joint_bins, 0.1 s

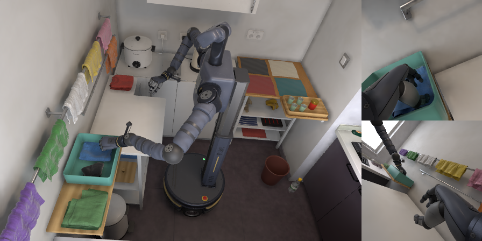R joints 65 76 -120 115 -118 -36 173, 407 -194 152, 44 55 -71, 44 55 71, 22, tips 15 21 124, 15 72 125, 6 44 74, -10 40 66, -21 39 60. L joints 61 59 -91 95 8 -28 97, 620 282 121, 32 -24 -92, -95 -10 -30, 21, tips 16 -22 124, 15 -72 126, 6 -43 74, -10 -40 66, -21 -39 59. Torso joints 848. Base. Camera 257 1202 1370, -4 -69 -73, -99 -4 9

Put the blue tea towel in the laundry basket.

128 128 128 128 128 128 128 58 128 128 128 128 128 128 128 128 128 128 128 128 128 128 128 131 129 127 131 132 127 125 65 128 128 128 128 128 128 128 128 128 128 128 128 128 128 128 128 128 128 128
